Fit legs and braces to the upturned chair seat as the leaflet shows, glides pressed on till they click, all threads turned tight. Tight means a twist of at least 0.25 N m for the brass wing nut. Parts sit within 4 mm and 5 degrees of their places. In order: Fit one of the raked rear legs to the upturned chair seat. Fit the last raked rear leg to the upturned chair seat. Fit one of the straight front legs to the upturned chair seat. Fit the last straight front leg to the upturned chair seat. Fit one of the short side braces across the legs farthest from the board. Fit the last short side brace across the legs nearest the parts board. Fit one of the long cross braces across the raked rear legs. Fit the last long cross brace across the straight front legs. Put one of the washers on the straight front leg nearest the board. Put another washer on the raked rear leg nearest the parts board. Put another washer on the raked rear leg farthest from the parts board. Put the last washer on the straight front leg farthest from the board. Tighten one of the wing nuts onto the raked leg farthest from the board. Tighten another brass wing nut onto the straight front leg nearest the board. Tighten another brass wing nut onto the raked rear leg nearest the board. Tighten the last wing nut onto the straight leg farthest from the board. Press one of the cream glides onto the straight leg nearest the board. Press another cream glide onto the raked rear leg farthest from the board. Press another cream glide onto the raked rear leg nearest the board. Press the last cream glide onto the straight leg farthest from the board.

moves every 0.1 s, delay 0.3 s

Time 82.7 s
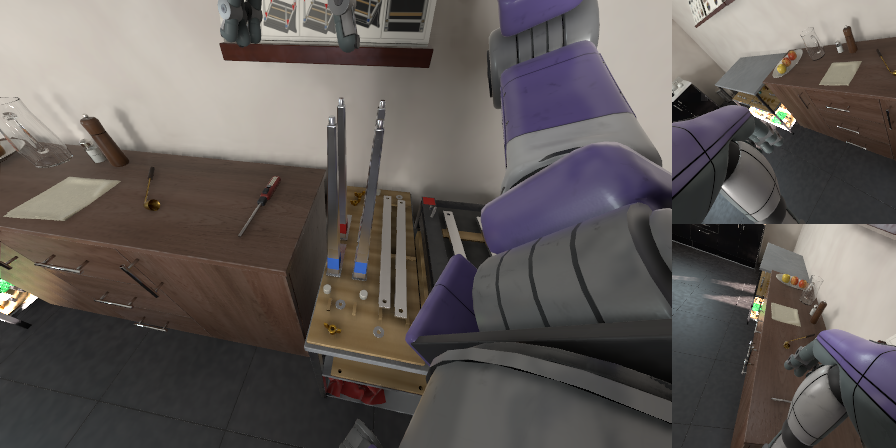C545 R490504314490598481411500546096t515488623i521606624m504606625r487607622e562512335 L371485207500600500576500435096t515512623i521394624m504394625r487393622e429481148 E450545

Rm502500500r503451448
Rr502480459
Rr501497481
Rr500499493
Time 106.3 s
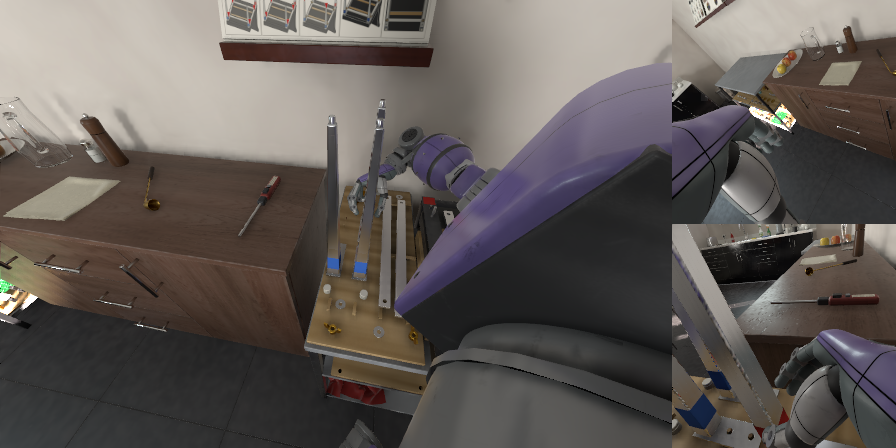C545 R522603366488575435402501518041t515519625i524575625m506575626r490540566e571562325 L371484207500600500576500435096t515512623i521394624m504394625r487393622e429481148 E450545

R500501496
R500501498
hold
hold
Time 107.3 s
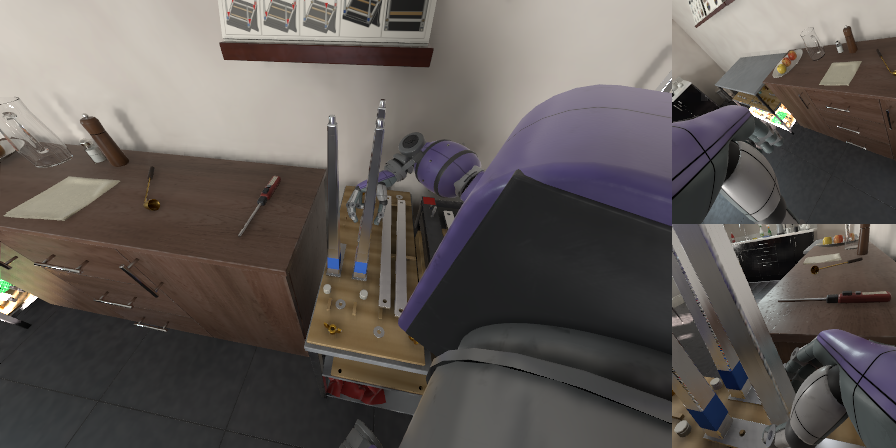C545 R521604360488575435402500518039t515520625i524574625m506574626r490540566e576563322 L371484207500600500576500435096t515512623i521394624m504394625r487393622e429481148 E450545

Rt500500499i500495500m500494500
Ri500495500m500499499
Rt500503499i500499500m500498499
R500500500t501516496i499496498m500493497r500500499
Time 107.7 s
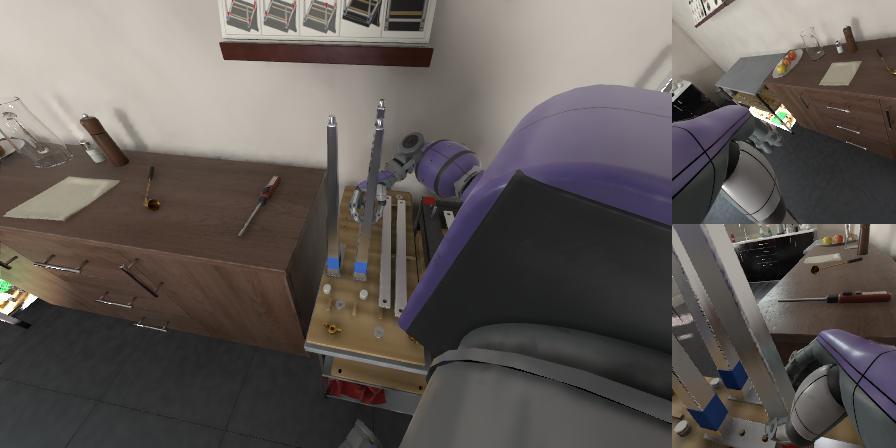C545 R521604360488575435402500518025t515526625i524567625m506566626r490540566e576563322 L371484207500600500576500435096t515512623i521394624m504394625r487393622e429481148 E450545

Rt503528492i498490496m499487495r500500497
Rt504534487i497485495m499484493
Ri498485495m499483493r500500497
Rr500500497
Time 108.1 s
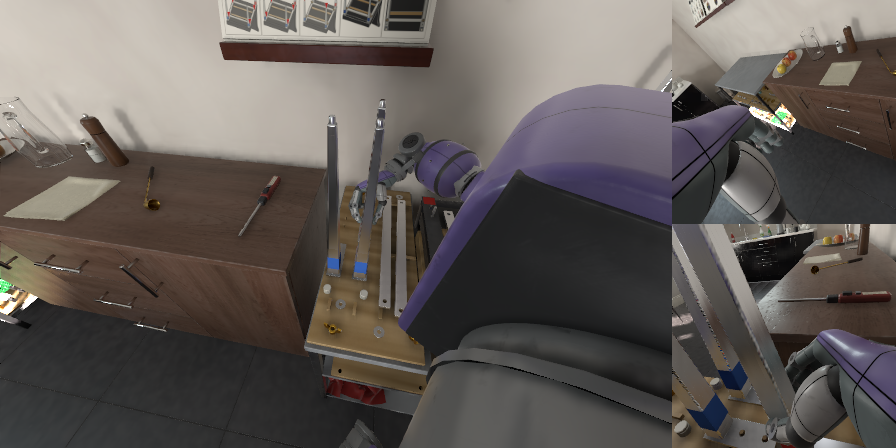C545 R521604360488575435402500518023t515527624i524564625m507564625r490540565e576563322 L371484207500600500576500435096t515512623i521394624m504394625r487393622e429481148 E450545

hold
Rr500500497
hold
Rr500501497
R500497501
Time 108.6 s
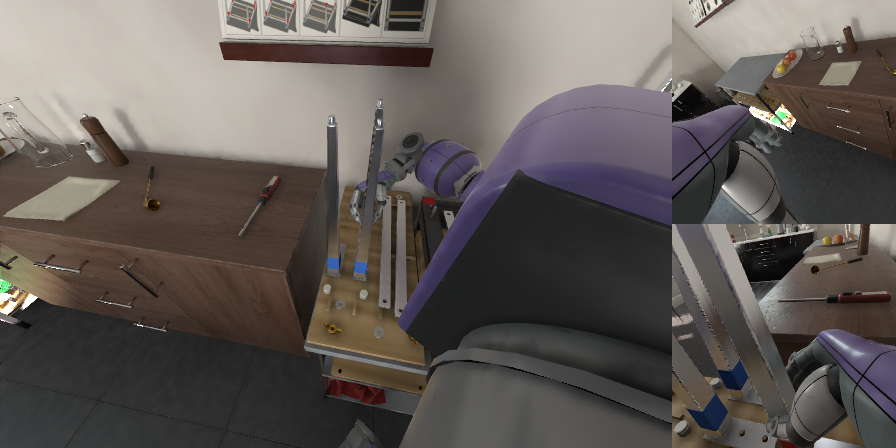C545 R521604360488575435402500518021t515528624i524564625m506564626r490540561e576563322 L371484207500600500576500435096t515512623i521394624m504394625r487393622e429481148 E450545

R500491501
R501484502500503500500m499483492r500501499
R503478501500507500500
R508475500500513500500
R514475499500519500500t504531488r500501499
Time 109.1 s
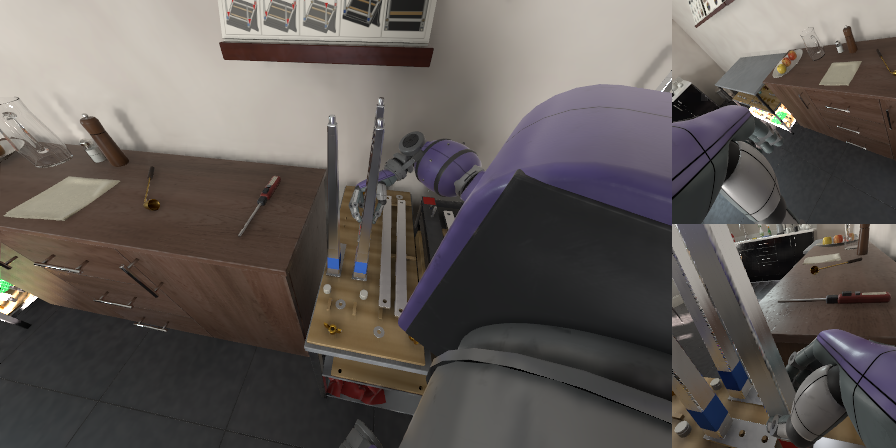C545 R521603361488575435402501518021t515528624i524564625m506565626r490541557e576562322 L371484207500600500576500435096t515512623i521394624m504394625r487393622e429481148 E450545

R519477498500524500500
R524478498500527501500
R529477499500529501500
R531477500500529500500
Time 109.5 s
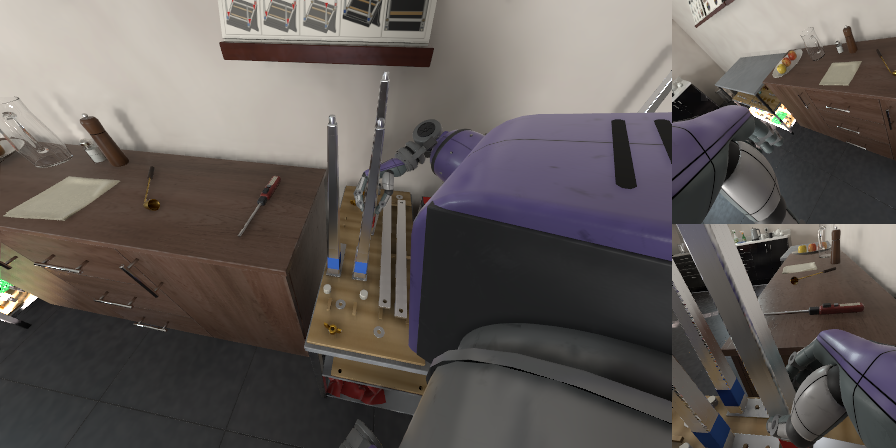C545 R524594361477575438407501536021t515528624i524564625m507565626r490542556e585560316 L371484207500600500576500435096t515512623i521394624m504394625r487393622e429481148 E450545

R531478500499528500500e519507461
R530480500499527500500
R531481500500528500500
R533481500500529500500
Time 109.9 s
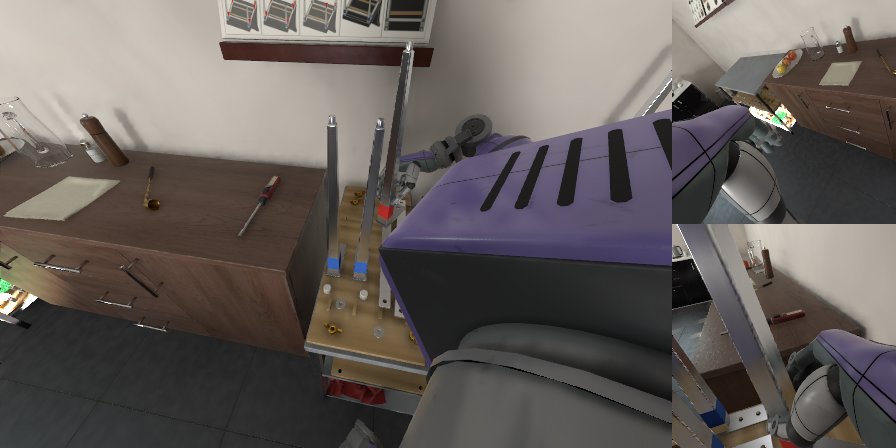C545 R535585361454575453429500570021t514528624i524564625m507564626r490543556e596566299 L371484207500600500576500435096t515512623i521394624m504394625r487393622e429481148 E450545

R532481500500528501500
R531482501500528500500
R531484502500528500500
R530485502500528500500
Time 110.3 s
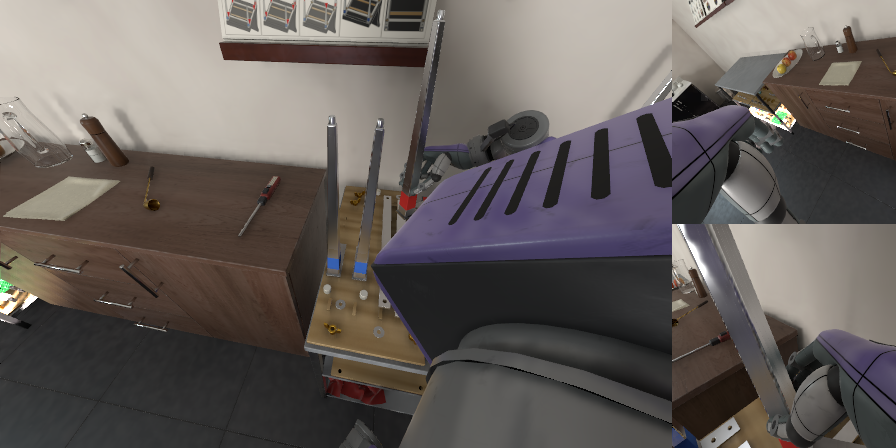C545 R547577362439575475463501593021t514528624i524564625m507565626r490543556e602568284 L371484207500600500576500435096t515512623i521394624m504394625r487393622e429481148 E450545

R529486503500528500500
R528487504500528500500
R527488506500529500500
R525489507500528500500
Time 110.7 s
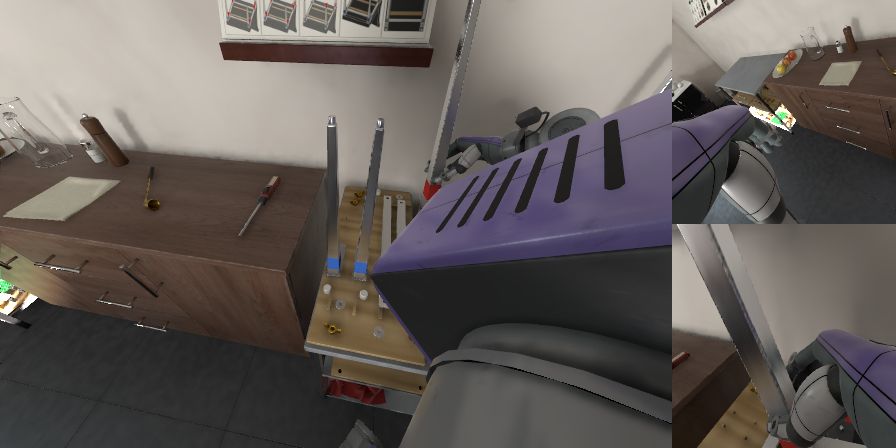C545 R560571363434575502504500600021t514528624i524564625m507565626r490543556e604568272 L371484207500600500576500435096t515512623i521394624m504394625r487393622e429481148 E450545

R524491508500528500500
R523493509500528500500
R519495510500528500500
R517496512500529500500
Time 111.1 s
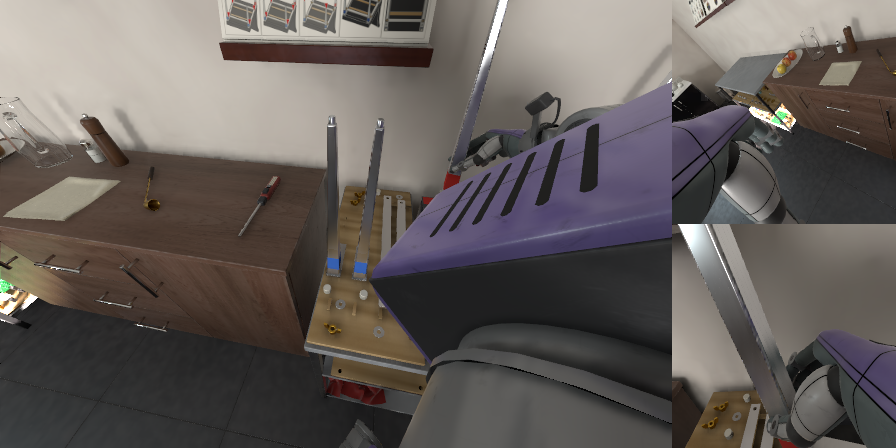C545 R572566367440575528543500590021t514528624i524564625m507565626r490543556e605567266 L371484207500600500576500435096t515512623i521394624m504394625r487393622e429481148 E450545

R515498514500528500500
R512500516500529500500
R509504518499529500500
R505507520499529500500e496490538
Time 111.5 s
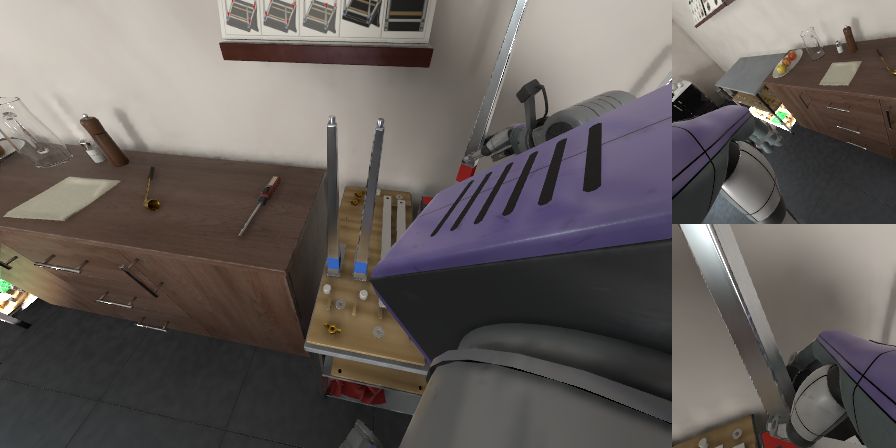C545 R581564372456575550576500565021t514528624i524564625m507565626r490543556e605567269 L371484207500600500576500435096t515512623i521394624m504394625r487393622e429481148 E450545

R501511522500528500500e493487542
R496515524500527499500e489487545
R492517524499526499500e485486547
R489518523499523500500e483485544
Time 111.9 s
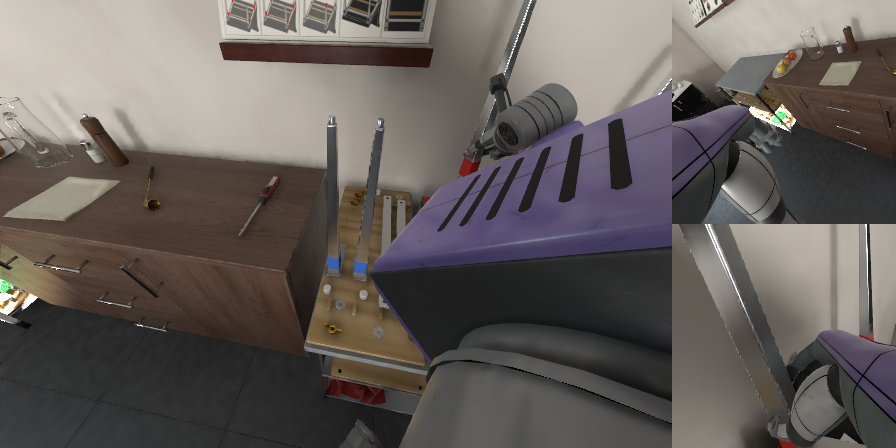C545 R586565380480575564596501529021t514528624i524564625m507565626r490543556e603565283 L371484207500600500576500435096t515512623i521394624m504394625r487393622e429481148 E450545

R489517519500517500500e485486535
R491514513500511499500
R494509507500507500500
R497503502
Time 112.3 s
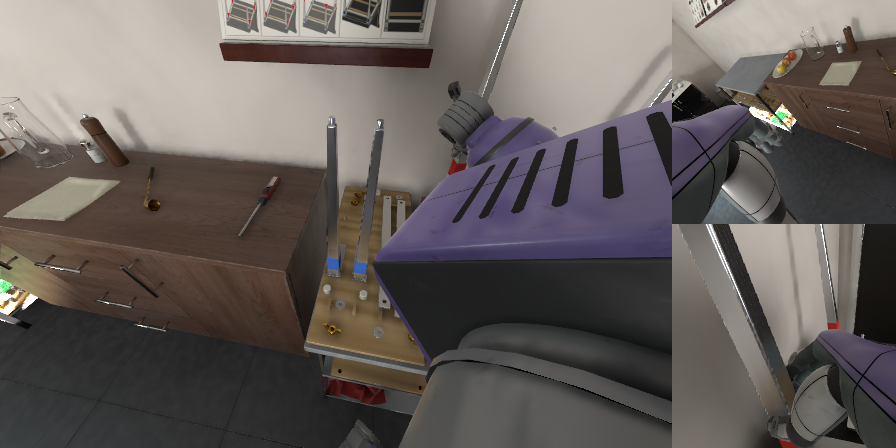C545 R585573390505575566600501492021t514528624i524564625m507565626r490543556e598560301 L371485207500600500576500435096t515512623i521394624m504394625r487393622e429481148 E450545

Rt506531488m499482492
hold
hold
R496501500
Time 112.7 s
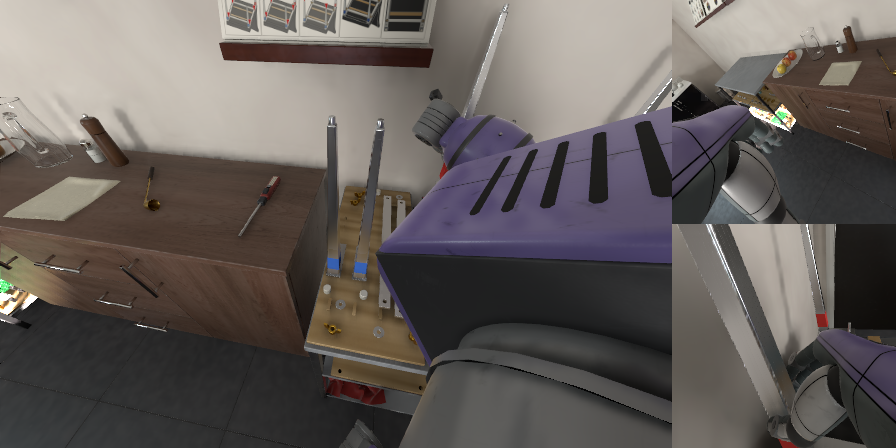C545 R583577394513575565598500480021t514528624i524564625m507564626r490543556e594556308 L371485207500600500576500435096t515512623i521394624m504394625r487393622e429481148 E450545

R492503500499500500500
R491503500498500500500
R491502500
R491503500499500500500
